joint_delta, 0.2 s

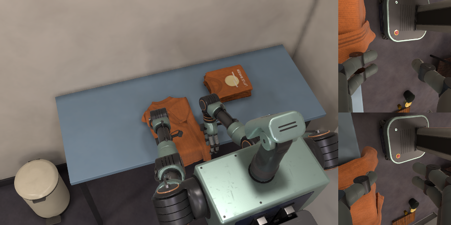R joints 32 -11 45 -1 -102 -168, 459 -108 57, -43 8 -90, -90 4 44, 52, tips 0 -35 146, 12 34 147, -12 34 147. L joints 36 -14 36 -4 -99 8, 465 89 57, -44 -4 -90, -90 6 44, 50, tips 0 34 146, 12 -33 147, -12 -33 147. Torso joints 871. Base. Camera -249 382 1616, 51 -20 -84, -36 -93 1

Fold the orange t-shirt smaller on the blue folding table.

R499499534495477530501t500500500m500500500 L498501537499475465502t500501500i500499500m500499500 B500500500
